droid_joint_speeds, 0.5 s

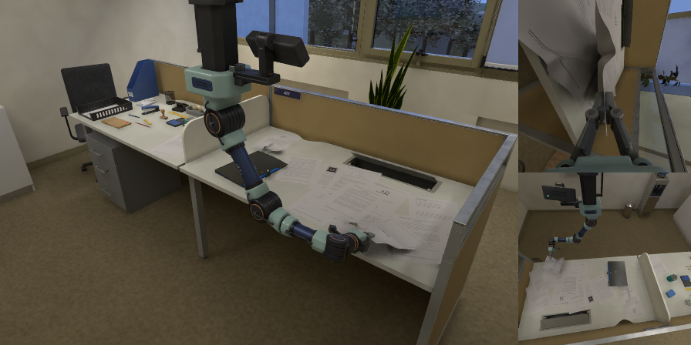R joints 3 27 66 70 -87 5, 525 195 843, 11 93 -34, 4 34 94, 1. Torso joints 199. Base. Camera 906 -845 1703, -58 65 -49, 76 65 -2

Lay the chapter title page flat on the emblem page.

[-0.13, 0.03, 0.31, -0.13, -0.02, 0.37, 1.00, 0.000, 0.000, 0.000, 0.000]
